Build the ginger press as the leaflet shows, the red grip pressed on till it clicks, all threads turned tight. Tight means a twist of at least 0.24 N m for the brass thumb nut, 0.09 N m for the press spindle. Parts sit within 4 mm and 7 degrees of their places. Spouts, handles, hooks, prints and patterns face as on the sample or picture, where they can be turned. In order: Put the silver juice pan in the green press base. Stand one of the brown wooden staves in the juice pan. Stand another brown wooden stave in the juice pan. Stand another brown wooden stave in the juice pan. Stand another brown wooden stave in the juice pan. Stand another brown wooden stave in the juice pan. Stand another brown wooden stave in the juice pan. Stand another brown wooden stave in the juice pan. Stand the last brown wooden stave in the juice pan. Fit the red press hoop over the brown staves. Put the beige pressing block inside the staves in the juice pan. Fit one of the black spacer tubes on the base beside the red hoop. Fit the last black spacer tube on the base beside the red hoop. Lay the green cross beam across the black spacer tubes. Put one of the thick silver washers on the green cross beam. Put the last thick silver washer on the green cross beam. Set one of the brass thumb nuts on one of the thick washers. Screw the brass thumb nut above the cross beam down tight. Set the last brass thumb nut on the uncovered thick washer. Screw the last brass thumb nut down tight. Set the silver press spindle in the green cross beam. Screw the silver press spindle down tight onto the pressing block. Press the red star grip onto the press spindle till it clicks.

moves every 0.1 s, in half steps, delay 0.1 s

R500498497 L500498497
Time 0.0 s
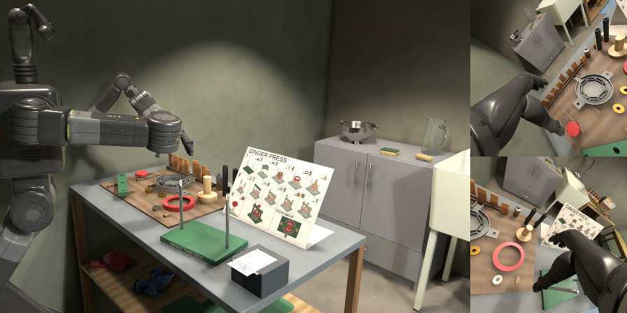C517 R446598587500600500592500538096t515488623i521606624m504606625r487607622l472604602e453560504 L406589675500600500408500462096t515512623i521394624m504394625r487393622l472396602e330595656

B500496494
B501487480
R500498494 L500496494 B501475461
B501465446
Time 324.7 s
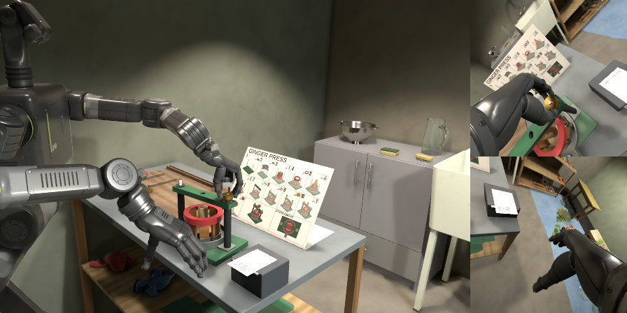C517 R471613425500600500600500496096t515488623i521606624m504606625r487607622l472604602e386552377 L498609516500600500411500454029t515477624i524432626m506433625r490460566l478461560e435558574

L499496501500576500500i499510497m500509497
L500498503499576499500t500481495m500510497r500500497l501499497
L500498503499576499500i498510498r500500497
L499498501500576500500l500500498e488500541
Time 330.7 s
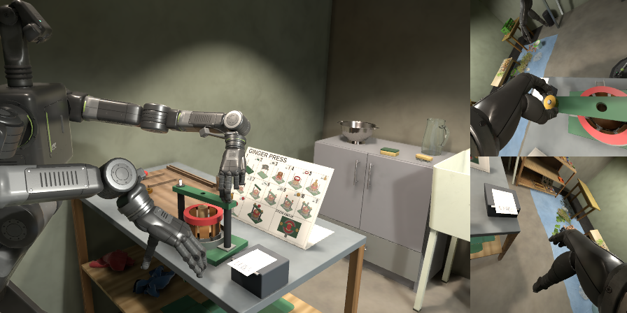C517 R471613425500600500600500496096t515488623i521606624m504606625r487607622l472604602e386552377 L497610516500600501515499599025t517474624i524434625m507433625r490459558l479461553e435562571

Li499508498r499499499l500499499
hold
L500496500t498490497i499504499m500505498
Lt501500500i499500500m500501500r501501500l500501500
Lt500501500i500499500m500499500
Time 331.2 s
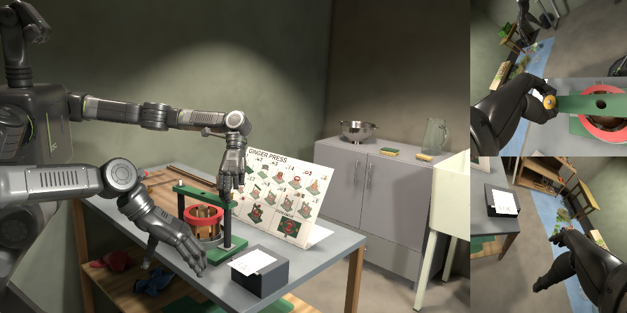C517 R471613425500600500600500496096t515488623i521606624m504606625r487607622l472604602e386552377 L497610516500600501517499599026t517474624i524434625m507433625r490458556l478459551e435561570

Lt500501500i500498500m500498500
L499496501500484500500t499501500i500498500m500497500
L499498501500458500500t499502500i500497500m500497500
L497500503500436500500t499503500m500497500e486512589
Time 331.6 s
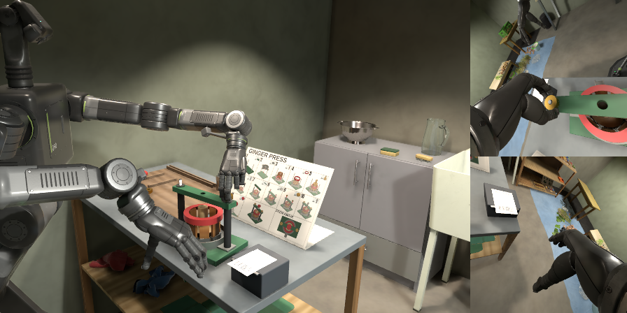C517 R471613425500600500600500496096t515488623i521606624m504606625r487607622l472604602e386552377 L498609516500600501510499600032t518477625i524431625m507430625r491459557l478460551e435562576

L494500503499426499500
L494496503499420499500t499502500i500499500r500501502l500500502
L494496500497418500500t498500500i500499500m500499500r499501506l501500503
L496496499499416501500i500498500r499500505l501501506
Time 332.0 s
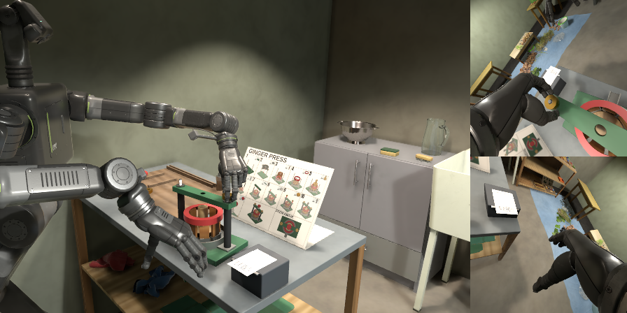C517 R471613425500600500600500496096t515488623i521606624m504606625r487607622l472604602e386552377 L498610517500600501466499594036t517480625i524429625m507428625r491459557l478460552e432562589

L497500500499416501500r499500503e496488518
L497498500500414500500r500500502e499516499
L499500501500406500500r500500502l500500502e501538479
L499496501500396500500r500500502
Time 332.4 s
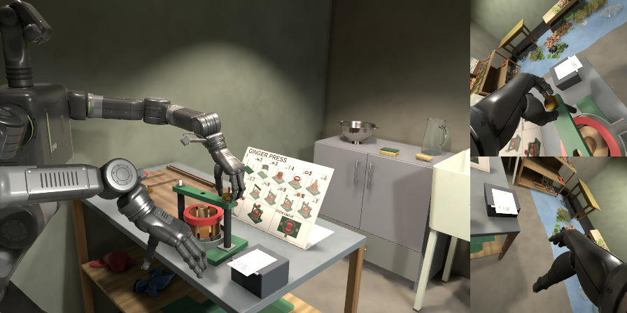C517 R471613425500600500600500496096t515488623i521606624m504606625r487607622l472604602e386552377 L497610516499600501420499560037t516479625i524427625m507427625r490460562l479461557e431561594

L499496501499414499500r500500502l500500502
L499496501500454497500r500500502
Lr500500502
L499498504
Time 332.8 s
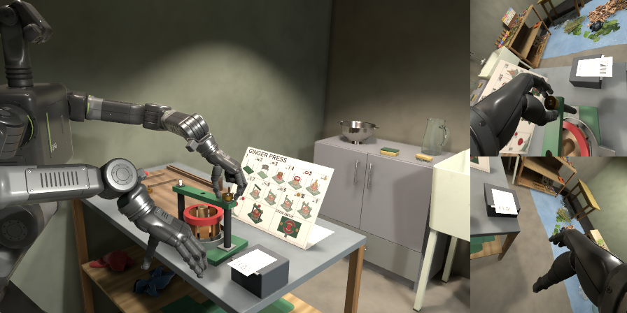C517 R471613425500600500600500496096t515488623i521606624m504606625r487607622l472604602e386552377 L498609516500600500401500511037t516479625i524427625m507427625r490460565l479461559e432564588

hold
hold
Lt499498499
L497498500t499494499i499504500m500505500
L497498500499498501500t500494500
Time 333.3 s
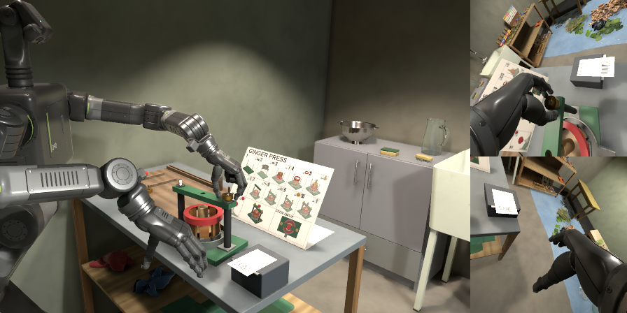C517 R471613425500600500600500496096t515488623i521606624m504606625r487607622l472604602e386552377 L498609516500600500401500511037t515479625i524427625m507427625r490460566l479461560e432564588

Lt500501500i500504500
L497498503500504500500i500504500m500505500
L497498503500532500500i500504500m499500500
L497498503500560500500i500504500
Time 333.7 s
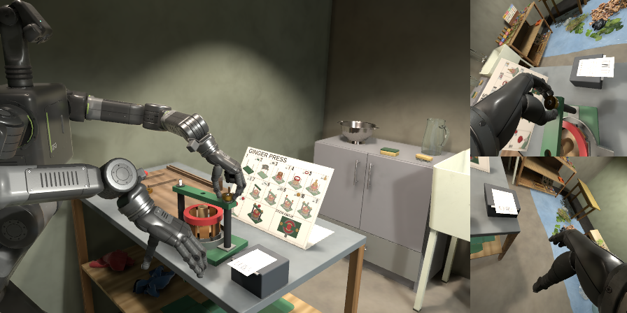C517 R471613425500600500600500496096t515488623i521606624m504606625r487607622l472604602e386552377 L498609516499600500401499511031t515478624i524432625m507432625r490460566l479461560e432564587

L497498503500574500500t500499500i500499500m500501500
L497498503499578499500t501486497i499506498m500508497r500500499l500499499
L497498500497580500500t503472492i498513496m500514495r500500497l501500497
L497498500499580501500t504465487i498519494m499518492
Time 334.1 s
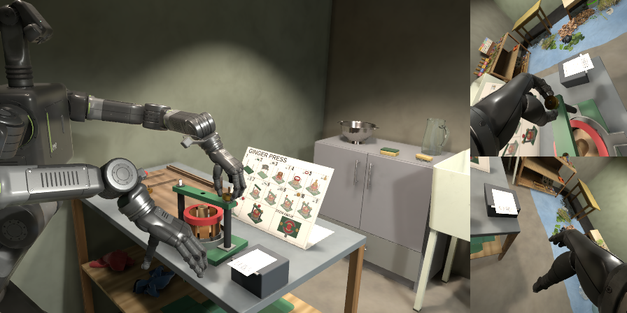C517 R471613425500600500600500496096t515488623i521606624m504606625r487607622l472604602e386552377 L498610516500600501415499553029t515476624i524432625m506433625r490460566l479461559e430565593

L496496499500580500500r500500497l501499497
L494496500499580499500i497519494m500517493r500500497l501499497
L494496500499580499500
L496496502500580500500t501470489i497517495m501515494r500500497l500500498
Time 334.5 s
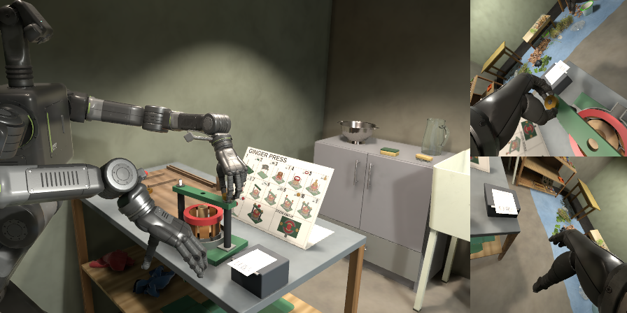C517 R471613425500600500600500496096t515488623i521606624m504606625r487607622l472604602e386552377 L498610516499600501455499589024t517474624i525434625m505435625r490460562l479460556e431567590

L496496502501580499500t501467487i497519494m500517493r500500497l500500498
L494498500500576500500t499467487l500500498e518464401
L493498502500552500500r500499497l500499498
L494496503t497466486m500516493
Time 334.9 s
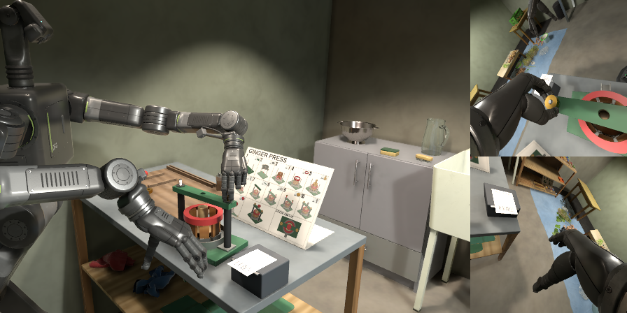C517 R471613425500600500600500496096t515488623i521606624m504606625r487607622l472604602e386552377 L498610516500600500506500600024t520474624i523434625m506436625r490460559l479460553e434564575

hold
Lt495466486r499499499l500499499
hold
hold
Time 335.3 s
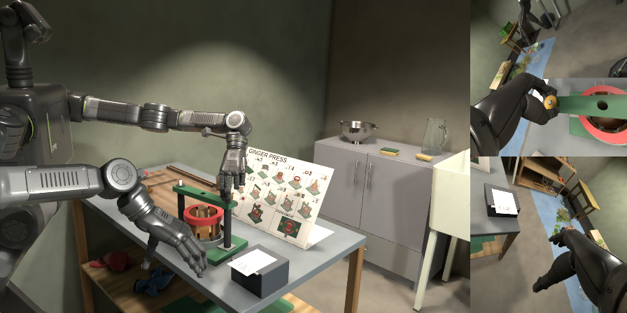C517 R471613425500600500600500496096t515488623i521606624m504606625r487607622l472604602e386552377 L498610516500600500515500599024t520474624i523435625m506436625r490458556l478459551e435562570

Lt494466486i499517494r500498499
L496496504
hold
Lt493466486i497516494
L496496504
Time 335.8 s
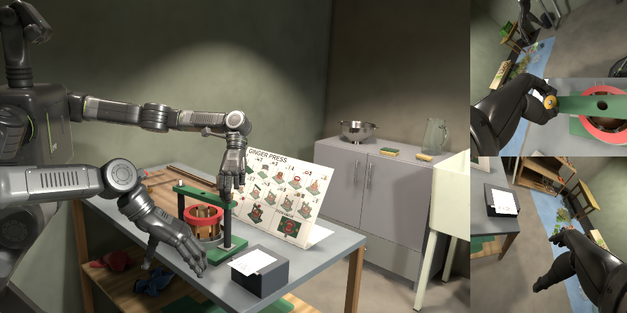C517 R471613425500600500600500496096t515488623i521606624m504606625r487607622l472604602e386552377 L498610516500600501515499599023t519474624i525435625m506435625r490457556l478458551e435562571

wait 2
Lt495481494i499509497m500510496
Lt500498500i500501500m500501500
Lt500501500i500499500m500499500
L497496503500498500500t500502500i500499500m500499500
L499496504500472500500t499502500i500499500m500499500e495502545
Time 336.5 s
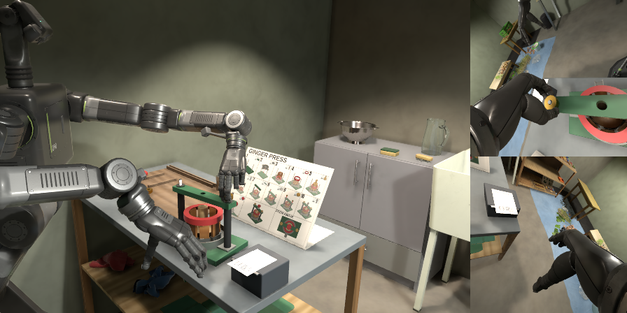C517 R471613425500600500600500496096t515488623i521606624m504606625r487607622l472604602e386552377 L497609516500600501515499599027t519475624i524433626m506433626r490457556l478458551e435562571

L497498503500444500500t500502500i500498500m500498500
L496498504500426500500t498505500i500494500m500494500r500501502l500501501
L494498503499420499500t498504500i499494499m500495499r500502506l501502505
L496498502499414499500t497502500i499495499m500496499r500502504l500501504
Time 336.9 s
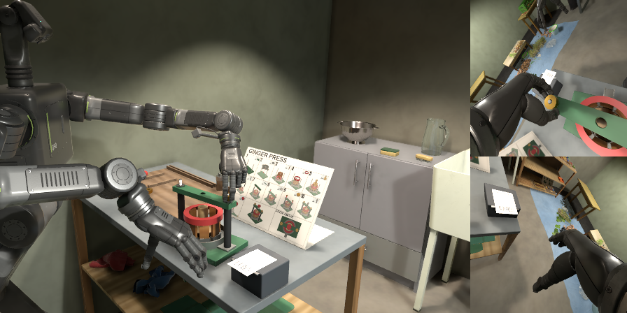C517 R471613425500600500600500496096t515488623i521606624m504606625r487607622l472604602e386552377 L498609517499600501478499598035t518479624i524429626m506428626r490457557l478459551e433563583

L496498499499422499500i499499500m500499500r500503504l500501503e490478548
L497496497497452500500r500502504l500500502
Lt499499500m500501500
Li500501500
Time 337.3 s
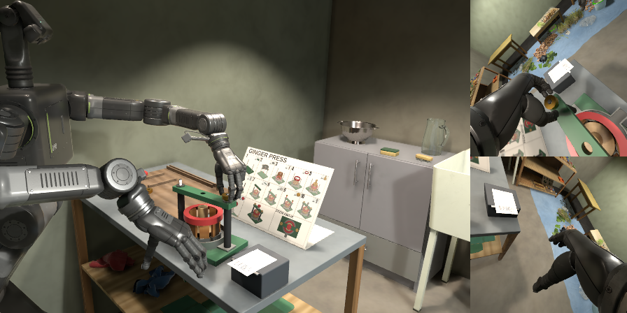C517 R471613425500600500600500496096t515488623i521606624m504606625r487607622l472604602e386552377 L497609516500600500439500580039t516480624i523426625m506426626r490461563l478460556e431561594

Lr500500502l500500502
hold
L497498503r500499501
Lt500497500i500503500m500504500r500499501l501501502
Lt500496500i500504500m500505500
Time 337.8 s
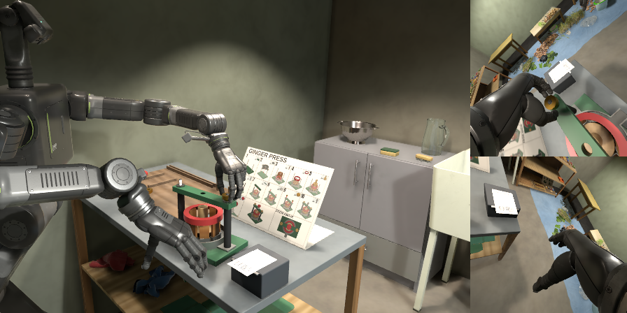C517 R471613425500600500600500496096t515488623i521606624m504606625r487607622l472604602e386552377 L497609516500600500439500579037t515479624i523427625m506427625r490461565l478460558e431561594

L499498501501500499500t500496500i500504500m500505500
Lt500496500i500504500m500505500
L499498501500508500500t500496500i500504500m500501500
L499498501500536500500t500501500i500505500
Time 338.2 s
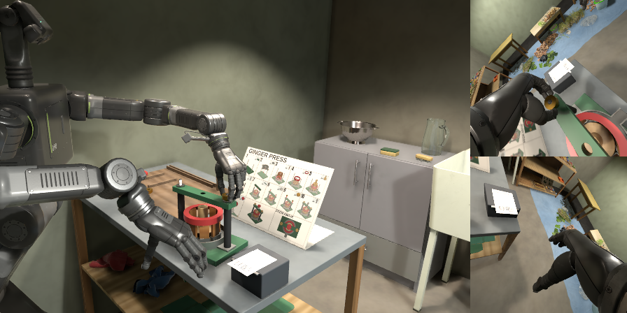C517 R471613425500600500600500496096t515488623i521606624m504606625r487607622l472604602e386552377 L497609516500600501439500579030t515476624i523431625m506432625r490460566l479461560e431561594

L497498503500562500500t500491498i500504499m500505498
L497498503500576500500t501478493i499509497m499512496r500500497l500499498
L499500501500578500500t502465486i498516494m499517493l501500497
L497498500500578500500t503466486i498518494m499517493r500500497
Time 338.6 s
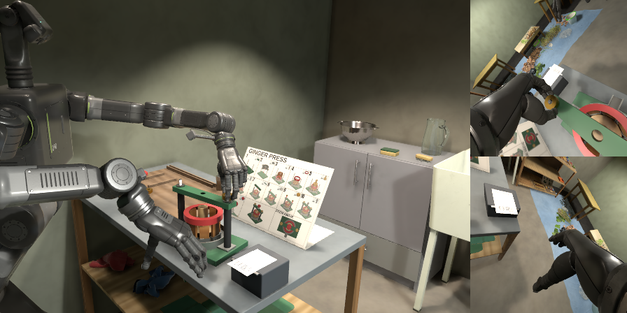C517 R471613425500600500600500496096t515488623i521606624m504606625r487607622l472604602e386552377 L498609517500600501470499595026t516474624i524432625m506433625r490460566l479461559e432563588

L494498500500572500500t500467486i498520493r500500497l501499497e515474401
L492496500500546500500t497467487r500500497l501500497
hold
L492496503501506499500t495467486m501513494r500500497l500500498
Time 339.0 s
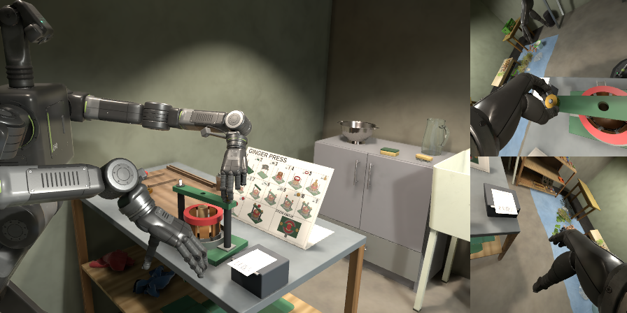C517 R472613425500600500600500496096t515488623i521606624m504606625r487607622l472604602e386552377 L498610516500600500514500599023t521472624i523432625m505437624r490460561l479460555e435560572

hold
hold
L492496503500502500500t496468487i498519494m501513494r500500498l500500498
Lt496484496i499509498m501506498r500500499l500500499
Lt500501500i499500500m499500500r500500501l500500501
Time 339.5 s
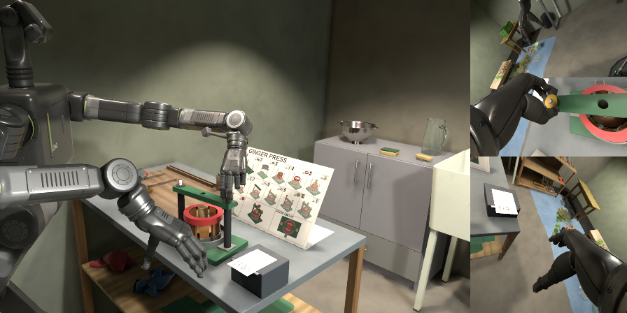C517 R471613425500600500600500496096t515488623i521606624m504606625r487607622l472604602e386552377 L498609516500600500515500599023t521472624i524431625m505436625r490460558l479460552e435560571

Li499499500m500499500
L493494502t500501500i500498500m500498500r500500501
L493484502t500501500i500498500m501498500
L494468503t500502500i500497500m501498500
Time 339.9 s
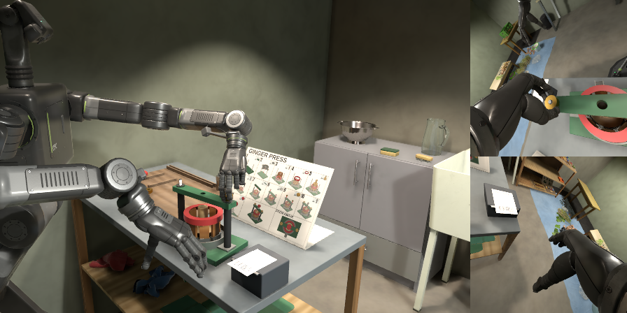C517 R471613425500600500600500496096t515488623i521606624m504606625r487607622l472604602e386552377 L498609516500600500516500599029t521475624i524430625m504433625r491460559l479460554e435560571

L496442507t497505500i500497500m501495499r500500502l500500502
L493424513500496500500t496504500i500499500m501495500l500501504e500462523
L478436532500486500500t495503500m501496500r499499504e495470575
L463466553500478500500r499499504l500500504
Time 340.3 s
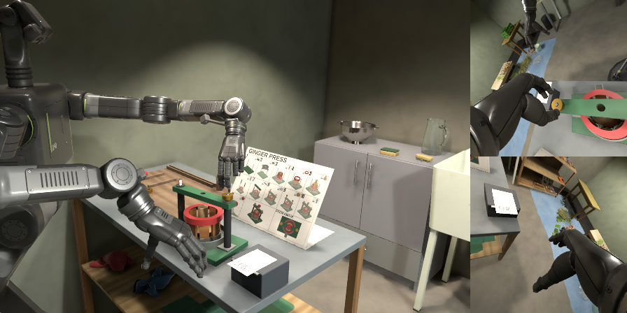C517 R471613425500600500600500496096t515488623i521606624m504606625r487607622l472604602e386552377 L497597518500600500515500599037t518479624i524427625m505428625r491460561l478461556e435556574

L445504578500470500500t498500500l501500502
L436524591500462500500m501500500r500500502
L424542602499458501500r500500502
L419546605499456501500
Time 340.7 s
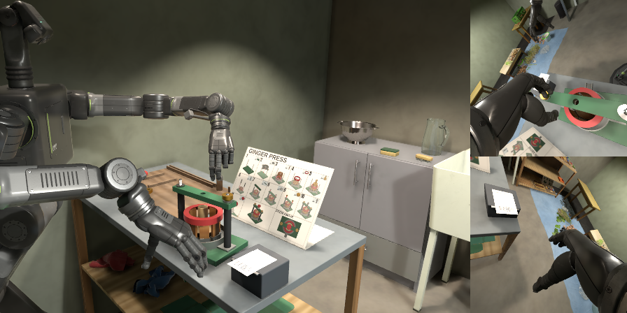C517 R471613426500600500600500496096t515488623i521606624m504606625r487607622l472604602e386552377 L486599533500600501492499600037t516479624i524427625m506427625r490460565l479461559e429557600

L416548608500454500500r500500501e400514631
L415548609500454500500e388506620
L415546612499452501500e382500606
L418548612499452501500
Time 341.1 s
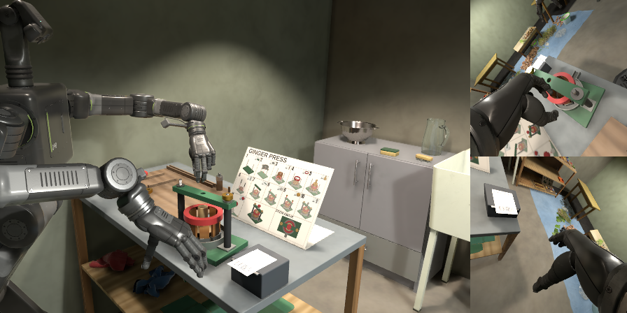C517 R471613425500600500600500496096t515488623i521606624m504606625r487607622l472604602e386552377 L470609554500600501461499592037t516479624i524427625m507427625r490460566l479461559e409560627

L418548612500454500500
L418548612500454500500
L418550612499454501500
L419548611499452501500
